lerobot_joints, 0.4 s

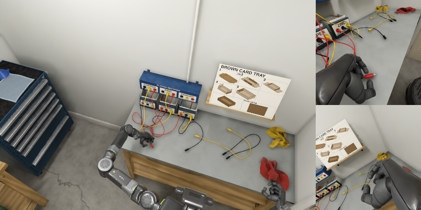R joints 147 89 -97 123 -77 55 -93, 424 -261 371, 31 85 -42, 94 -35 -1, 9, tips 17 29 106, 18 64 108, 6 43 74, -10 40 66, -22 39 59. L joints 119 92 -117 81 136 -70 -35, 404 483 47, -21 -46 -86, -91 40 0, 10, tips 18 -29 107, 18 -65 108, 7 -43 74, -10 -40 66, -22 -39 59. Torso joints 196. Base. Camera -195 -13 1602, 49 33 -81, 56 -83 -1
{"right_j1.pos": 146.9, "right_j2.pos": 89.3, "right_j3.pos": -96.6, "right_j4.pos": 123.5, "right_j5.pos": -77.3, "right_j6.pos": 54.7, "right_j7.pos": -92.7, "right_grip.pos": 10, "right_thumb_x.pos": 17.4, "right_thumb_y.pos": 29.5, "right_thumb_z.pos": 106.5, "right_index_x.pos": 17.5, "right_index_y.pos": 64.4, "right_index_z.pos": 108.0, "right_middle_x.pos": 6.3, "right_middle_y.pos": 43.5, "right_middle_z.pos": 74.1, "right_ring_x.pos": -10.0, "right_ring_y.pos": 40.0, "right_ring_z.pos": 65.9, "right_little_x.pos": -21.7, "right_little_y.pos": 38.7, "right_little_z.pos": 59.4, "left_j1.pos": 118.7, "left_j2.pos": 91.7, "left_j3.pos": -117.0, "left_j4.pos": 81.0, "left_j5.pos": 135.9, "left_j6.pos": -69.8, "left_j7.pos": -35.2, "left_grip.pos": 10, "left_thumb_x.pos": 17.7, "left_thumb_y.pos": -29.4, "left_thumb_z.pos": 106.6, "left_index_x.pos": 17.7, "left_index_y.pos": -64.8, "left_index_z.pos": 107.9, "left_middle_x.pos": 6.6, "left_middle_y.pos": -43.3, "left_middle_z.pos": 74.0, "left_ring_x.pos": -10.2, "left_ring_y.pos": -39.9, "left_ring_z.pos": 65.6, "left_little_x.pos": -21.7, "left_little_y.pos": -38.9, "left_little_z.pos": 59.4, "t1.pos": 196.2, "forward.pos": 0.0, "left.pos": 0.0, "turn_left.pos": 0.0}

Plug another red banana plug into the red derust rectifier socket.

{"right_j1.pos": 146.9, "right_j2.pos": 89.3, "right_j3.pos": -96.6, "right_j4.pos": 123.5, "right_j5.pos": -77.2, "right_j6.pos": 54.7, "right_j7.pos": -92.7, "right_grip.pos": 10, "right_thumb_x.pos": 17.4, "right_thumb_y.pos": 29.4, "right_thumb_z.pos": 106.5, "right_index_x.pos": 17.7, "right_index_y.pos": 64.8, "right_index_z.pos": 107.6, "right_middle_x.pos": 6.2, "right_middle_y.pos": 43.5, "right_middle_z.pos": 74.2, "right_ring_x.pos": -10.1, "right_ring_y.pos": 39.9, "right_ring_z.pos": 65.8, "right_little_x.pos": -21.5, "right_little_y.pos": 38.7, "right_little_z.pos": 59.4, "left_j1.pos": 118.7, "left_j2.pos": 93.6, "left_j3.pos": -115.7, "left_j4.pos": 88.9, "left_j5.pos": 127.7, "left_j6.pos": -64.0, "left_j7.pos": -32.7, "left_grip.pos": 0, "left_thumb_x.pos": 18.7, "left_thumb_y.pos": -39.6, "left_thumb_z.pos": 102.7, "left_index_x.pos": 19.7, "left_index_y.pos": -54.3, "left_index_z.pos": 104.0, "left_middle_x.pos": 6.6, "left_middle_y.pos": -43.3, "left_middle_z.pos": 72.0, "left_ring_x.pos": -10.2, "left_ring_y.pos": -40.9, "left_ring_z.pos": 63.6, "left_little_x.pos": -20.7, "left_little_y.pos": -38.9, "left_little_z.pos": 57.4, "t1.pos": 196.2, "forward.pos": -0.1, "left.pos": 0.0, "turn_left.pos": 0.0}
